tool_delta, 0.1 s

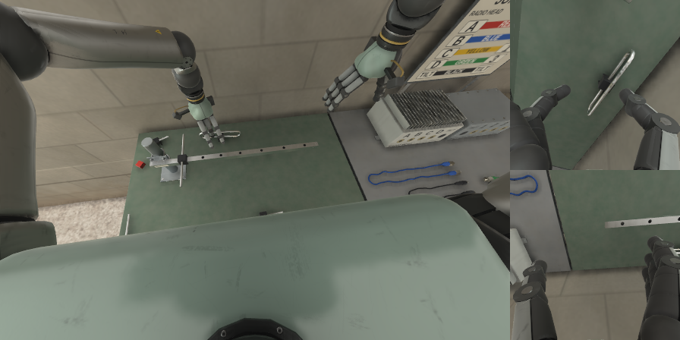R 286 355 400, -1 100 0, -99 0 -14, 126, tips 0 -75 145, 23 74 147, 0 74 147, -23 74 147. L -194 555 460, 2 100 -2, -48 3 87, 65, tips 0 42 145, 23 -102 129, 0 -40 147, -23 -102 129. Base. Camera 702, 0 90 43, 100 0 0

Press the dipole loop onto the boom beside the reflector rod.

R500500500500500500500 L475516520501500528501t500501500i500500501m500500500r500500501 B500500500
